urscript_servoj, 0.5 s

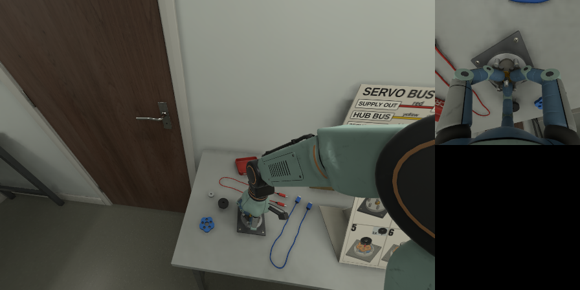R joints -20 14 120 -6 36 -96, 360 137 29, 0 0 -100, -51 86 0, 12, tips 0 -14 132, 12 7 132, -12 7 132. Torso joints 188. Base. Camera 61 221 625, 74 10 -66, 13 -99 0
servoj([-0.3453, 0.2477, 2.0951, -0.1030, 0.6271, -1.6793])
rq_move(234)
set_thumb([0.000, -0.014, 0.132])
set_index([0.012, 0.007, 0.132])
set_middle([-0.012, 0.007, 0.132])
set_torso([0.188])
set_base([0.000, 0.000, 0.0000])

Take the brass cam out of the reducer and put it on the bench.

servoj([-0.3459, 0.2370, 2.0924, -0.1013, 0.6402, -1.6809])
rq_move(255)
set_thumb([0.000, -0.012, 0.132])
set_index([0.010, 0.006, 0.131])
set_middle([-0.009, 0.005, 0.131])
